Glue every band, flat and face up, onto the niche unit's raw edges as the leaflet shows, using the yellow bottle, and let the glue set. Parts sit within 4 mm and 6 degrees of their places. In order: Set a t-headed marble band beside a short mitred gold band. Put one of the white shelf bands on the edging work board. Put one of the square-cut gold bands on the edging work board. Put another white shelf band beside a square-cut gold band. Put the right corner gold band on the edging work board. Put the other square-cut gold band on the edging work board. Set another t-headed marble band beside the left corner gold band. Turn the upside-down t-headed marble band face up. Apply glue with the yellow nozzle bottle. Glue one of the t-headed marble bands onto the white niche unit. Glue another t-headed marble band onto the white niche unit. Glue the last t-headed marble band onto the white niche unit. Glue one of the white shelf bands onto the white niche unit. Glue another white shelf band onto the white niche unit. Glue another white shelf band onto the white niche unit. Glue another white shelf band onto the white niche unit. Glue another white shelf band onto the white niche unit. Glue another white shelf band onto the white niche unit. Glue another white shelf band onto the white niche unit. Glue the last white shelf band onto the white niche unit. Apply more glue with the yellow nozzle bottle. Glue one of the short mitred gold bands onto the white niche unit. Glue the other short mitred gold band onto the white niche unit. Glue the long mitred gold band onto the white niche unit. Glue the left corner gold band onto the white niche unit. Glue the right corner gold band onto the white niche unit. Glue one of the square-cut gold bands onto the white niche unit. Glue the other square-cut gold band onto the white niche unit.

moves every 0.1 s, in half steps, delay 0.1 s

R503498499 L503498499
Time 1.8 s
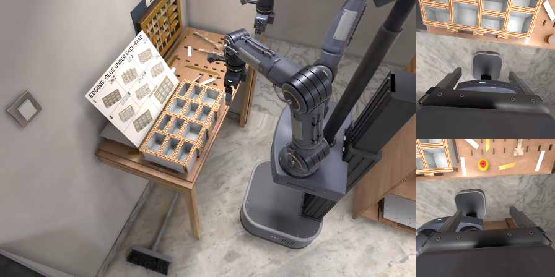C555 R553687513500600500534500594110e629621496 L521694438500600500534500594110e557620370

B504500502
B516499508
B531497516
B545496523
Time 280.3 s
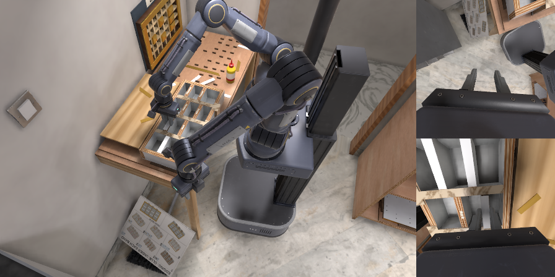C555 R453738437500600500407500536017e501632476 L484707343500600501573499569039e544603362

hold
hold
R503498503
R503498503500502500500
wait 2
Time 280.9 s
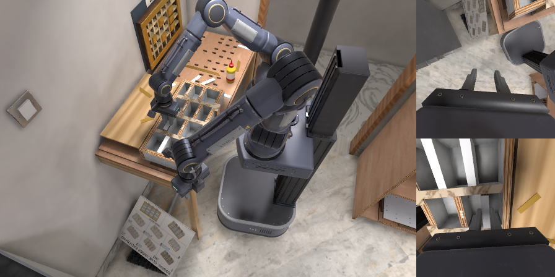C555 R453738437500600500407500537017e501631476 L484707343500600501573499569039e544603362

R501508503
R499516502
R499516502
R502510501500500500514
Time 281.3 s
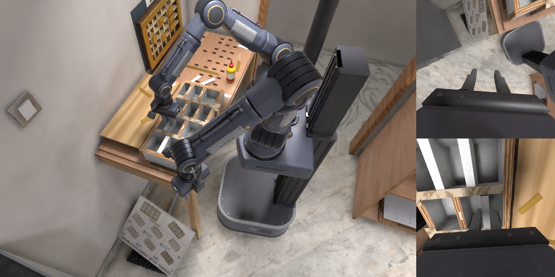C555 R452741437500600500407501537017e500632476 L484707343500600501573499569039e544603362

R502504501
hold
hold
hold
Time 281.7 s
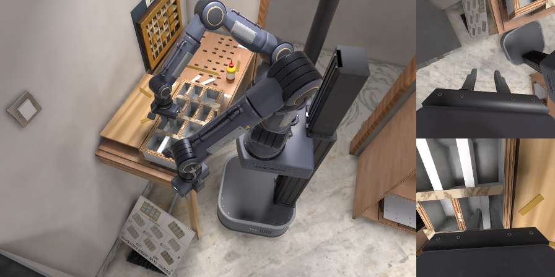C555 R452742437501600500407501537030e500633476 L484707343500600501573499569039e544603362

hold
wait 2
R506478511
R508460526500502500500
R515456555500506500500
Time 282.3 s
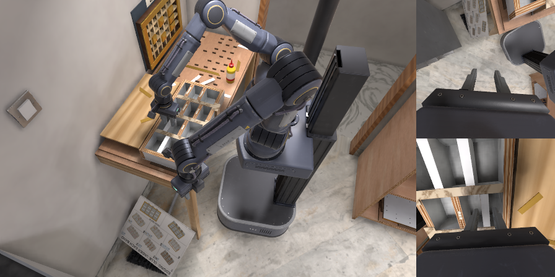C555 R453739439500600500407500537031e500632476 L484707342500600501573499569039e544603362

R523466581500510500500
R526480597500512500500
R527492600500512500500
R528498603500512500500
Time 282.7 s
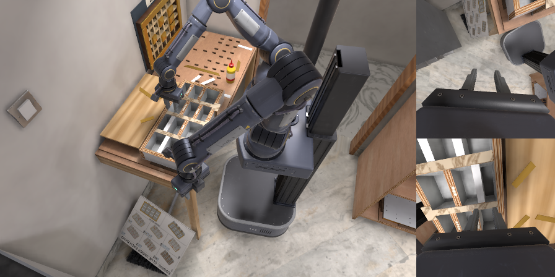C555 R457733455500600500410500544031e506624487 L484707343500600501573499569039e544603362

R527498605502512501500
R528498603502512501500
R527498605500512500500
R526500602500512500500
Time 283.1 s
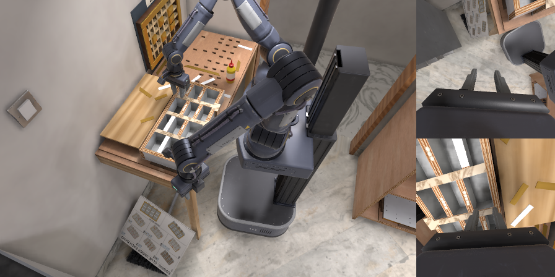C555 R463733477500600500414500552031e513620499 L484707343500600501573499569039e544603362

R528500603500512500500
R528498603500512500500
R527500605500512500500
R528506603500512500500
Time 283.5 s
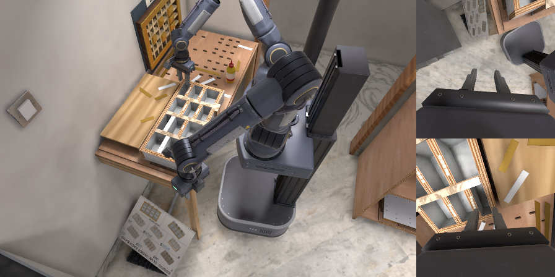C555 R469733501500600500420500560031e521617512 L484707343500600501573499569039e544603362

R528516598501512498500
R522534582503510499500
R517554565502510501500
R511558538
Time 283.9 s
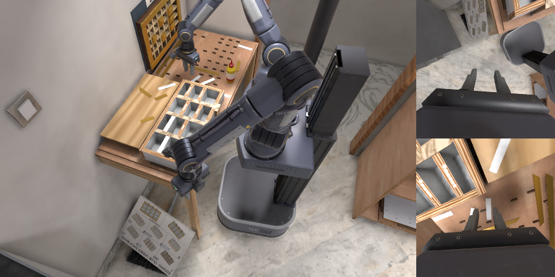C555 R473740519500600500425500566031e522620520 L484707343500600501573499569039e544603362

R507550519500504500500
R502528505
R502510501
hold
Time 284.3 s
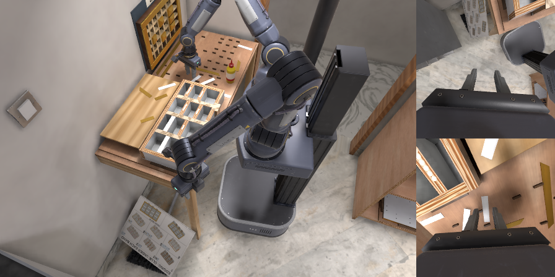C555 R474747522500600500426500567031e518624522 L484707343500600501573499569039e544603362

hold
hold
hold
R501498498
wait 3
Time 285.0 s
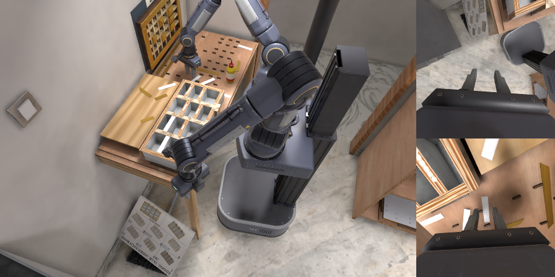C555 R474747521500600500426500567031e518624521 L484707343500600501573499569039e544603362

R503524499
R502546496
R501552498
R500540500
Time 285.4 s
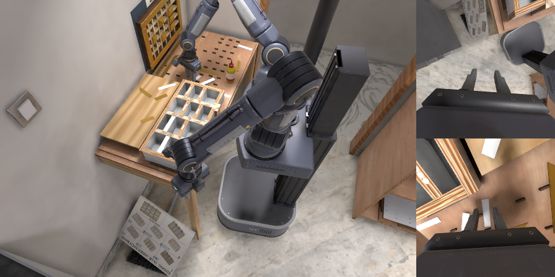C555 R474755521500600500426500567031e513629522 L484707343500600501573499569039e544603362

R502528501
R502516501
hold
hold
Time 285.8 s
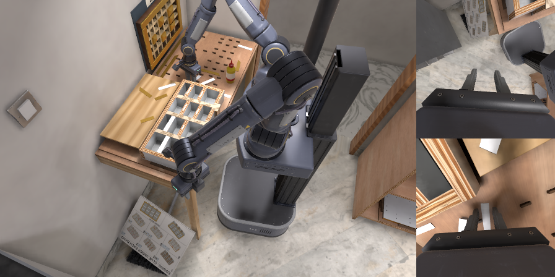C555 R474759521500600500426500567031e511631522 L484707343500600501573499569039e544603362

R502500501500500500482
hold
hold
hold
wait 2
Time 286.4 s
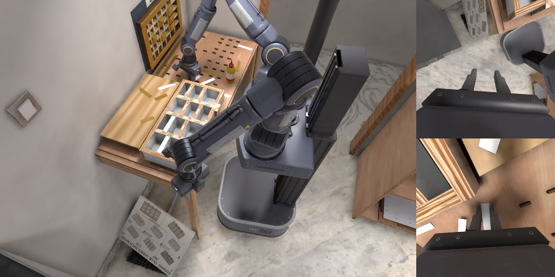C555 R473759521500600500426500567017e511631522 L484707343500600501573499569039e544603362

hold
R503500499500500500494
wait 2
R502480501
R503456499
R502428496500498500500
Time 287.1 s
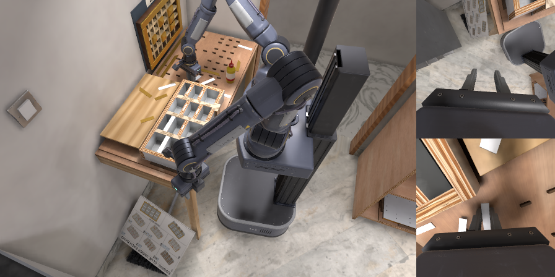C555 R474756521500600500426500567017e514628522 L484707343500600501573499569039e544603362

R501412487500496500500
R499408464500492500500
R497418439500490500500
R495444414500488500500
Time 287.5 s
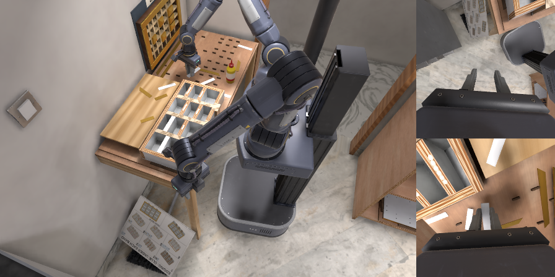C555 R473739516500600500423500564017e524618518 L484707343500600501573499569039e544603362

R494472396500488500500
R494490387500488500500
R492496387500488500500
R493500385498488499500
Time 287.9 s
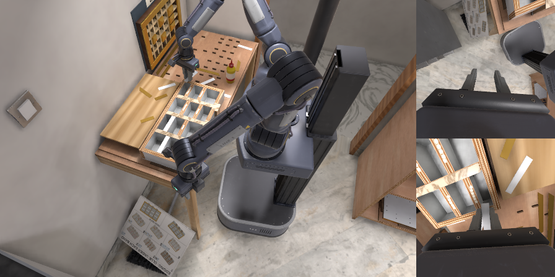C555 R472733497500600501419500558017e522616511 L484707343500600501573499569039e544603362

R494500387498490499500e473504439
R494500387500490500500
R493498389499488502500
R493498389499488502500
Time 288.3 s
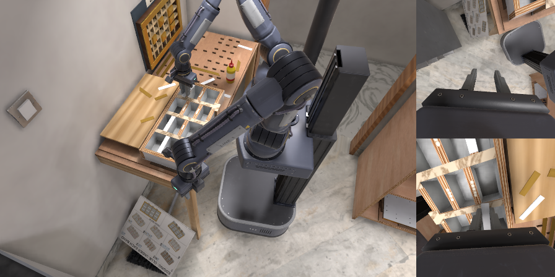C555 R470733473500600501414500552017e516617498 L484707343500600501573499569039e544603362

R495500390498488499500
R494500387500488500500
R494500392500488500500
R493504394499488502500
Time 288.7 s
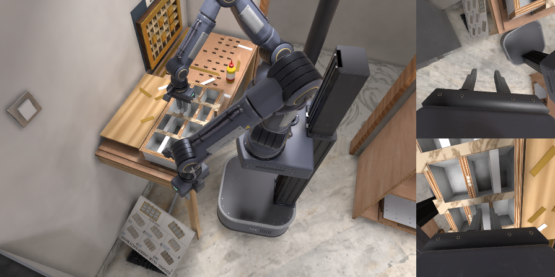C555 R468733447500600501410500543017e510621481 L484707343500600501573499569039e544603362

R495512405497490501500
R496522430
R499526458500498500500
R502518481500498500500
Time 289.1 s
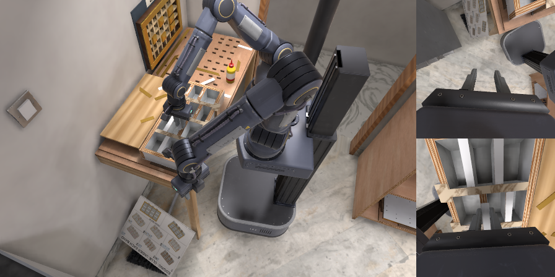C555 R466737429500600500407500538017e506627470 L484707342500600501573499569039e544603362

R502506496
hold
hold
hold
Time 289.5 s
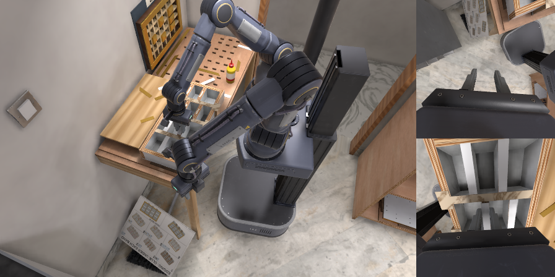C555 R466739427500600500407500537017e506627470 L484707343500600501573499569039e544603362

hold
hold
R503498503
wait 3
R501508503
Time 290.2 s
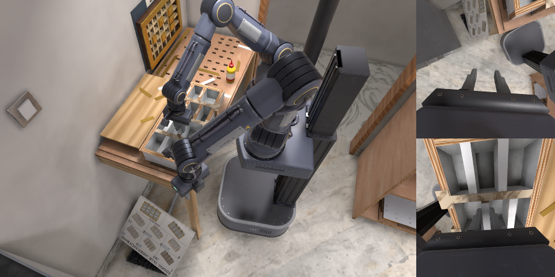C555 R466739428500600500407500537017e506627470 L484707343500600501573499569039e544603362

R501516503
R501516503
R502510501499500502514
hold
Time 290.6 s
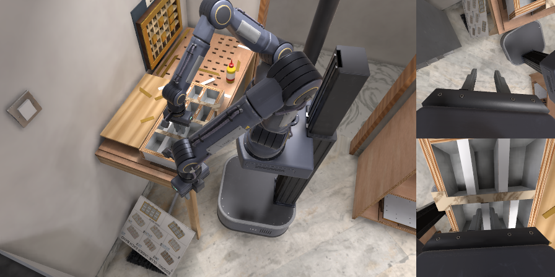C555 R466741428500600500407500537017e505629469 L484707342500600501573499569039e544603362

hold
hold
hold
hold
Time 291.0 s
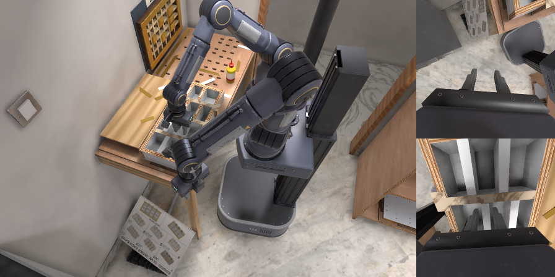C555 R466742428500600500407500537031e505629469 L484707342500600501573499569039e544603362

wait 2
R498476514500504500500
R492456532500508500500
R485456563500514500500
R479468591500520500500
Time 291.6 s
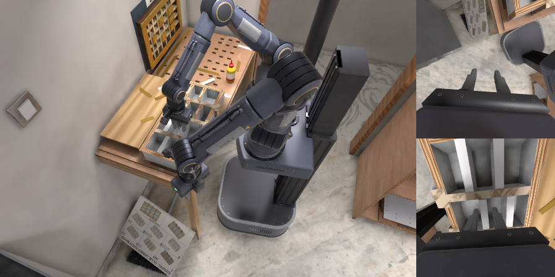C555 R465737431500600500408500539031e506626472 L484707342500600501573499569039e544603362

R472482610500524500500
R470492614500526500500
R471500612500526500500
R472500610500524500500
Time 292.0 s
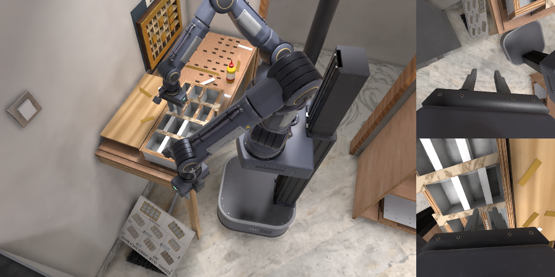C555 R459733454500600500417500556031e508623488 L484707343500600501573499569039e544603362

R470498614500524500500
R472498610500524500500
R479498615500526500500
R489498616500526500500
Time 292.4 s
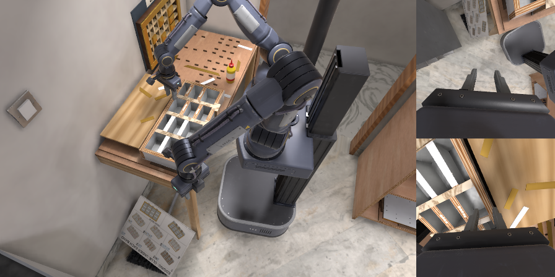C555 R453733475500600500427500568031e509623496 L484707343500600501573499569039e544603362

R511498611502524501500
R533500607502524501500
R556500600500526500500
R571498591500526500500
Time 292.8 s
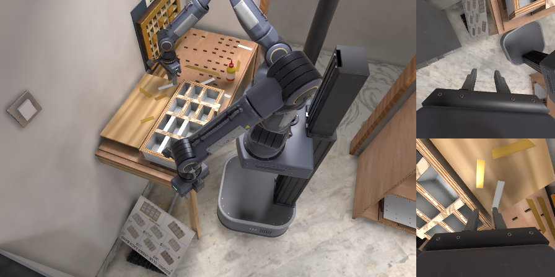C555 R455733498500600500440500580031e513622507 L484707343500600501573499569039e544603362

R578498584500524500500
R581498583500524500500
R582498581500526500500
R584500582500526500500
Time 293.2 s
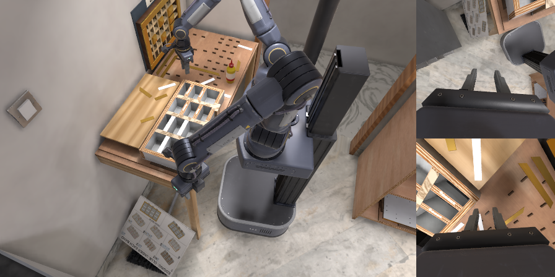C555 R470733517500600500456500590031e524617516 L484707343500600501573499569039e544603362

R586500583500524500500
R584498582500524500500
R582498581501526498500
R584500582501526498500
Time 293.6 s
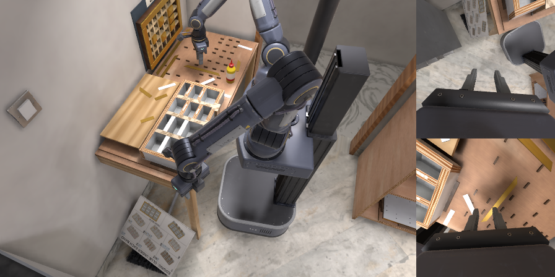C555 R490733536500600500476500597031e538613523 L484707343500600501573499569039e544603362

R582500581502524501500
R584498582500524500500
R583498584500524500500
R581498583500526500500
